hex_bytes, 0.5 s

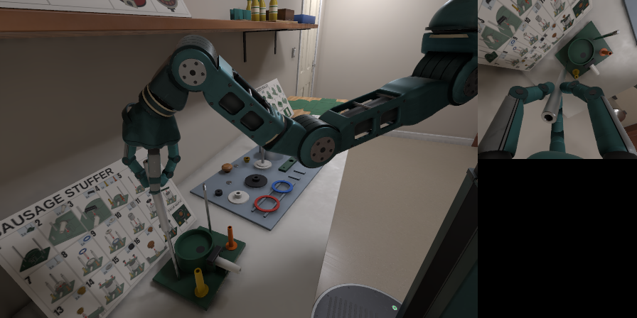R -178 249 378, -19 98 0, 97 18 -17, 12, tips 0 -14 152, 12 7 152, -13 8 152. Base. Camera 1414, -2 47 88, 100 5 0

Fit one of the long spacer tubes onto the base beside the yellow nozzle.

8248EDCEF800800800FF47F37FD7FC800800800800800800800800800
